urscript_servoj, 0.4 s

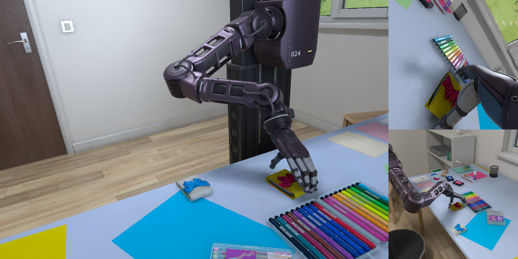R joints 6 69 -23 121 32 -61 38, 433 -322 23, 3 -17 -99, 100 8 2, 81, tips 13 -22 97, 18 100 98, 3 101 99, -11 101 95, -23 96 80. Torso joints 573. Camera 858 -744 408, -84 36 -40, 43 90 -8
servoj([0.0967, 1.1999, -0.4017, 2.1061, 0.5660, -1.0617, 0.6654])
rq_move(0)
set_thumb([0.013, -0.022, 0.097])
set_index([0.018, 0.100, 0.098])
set_middle([0.003, 0.101, 0.099])
set_ring([-0.011, 0.101, 0.095])
set_little([-0.023, 0.096, 0.080])
set_torso([0.573])

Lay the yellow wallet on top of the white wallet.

servoj([0.0794, 1.1854, -0.4090, 2.0909, 0.5401, -1.0400, 0.6655])
set_index([0.017, 0.100, 0.097])
set_ring([-0.010, 0.101, 0.095])
set_little([-0.024, 0.098, 0.077])
